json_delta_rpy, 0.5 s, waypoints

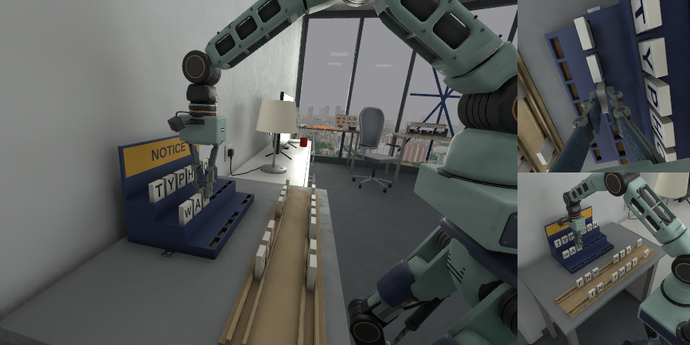R 629 32 101, -1 0 -100, 100 -2 -1, 11. Base. Camera 392 544 312, 18 -94 -28, -98 -21 6

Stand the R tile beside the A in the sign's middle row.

{"arm": {"position": {"x": 0.4, "y": -0.9, "z": -6.2}, "rotation": {"roll": 0.0, "pitch": -0.1, "yaw": 0.0}, "grip": 0.22}, "base": {"forward": -0.1, "left": 0.0, "turn_left": 0.0}}
